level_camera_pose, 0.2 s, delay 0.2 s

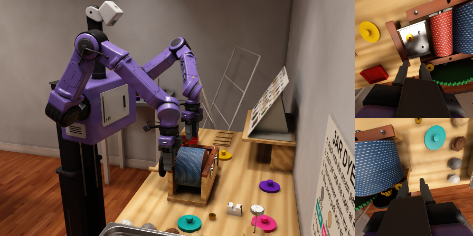R -30 531 1040, 0 100 0, -27 0 -96, 31. L 64 532 1326, 0 100 0, -68 0 -73, 32. Base. Camera 695, 0 32 95, 100 0 0
R493633510500600500473500404031 L516633581500600500432500427032 B500500500

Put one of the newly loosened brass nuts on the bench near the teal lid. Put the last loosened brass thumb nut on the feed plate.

R492629520500600500474500403031 L511629573500600500447500415032
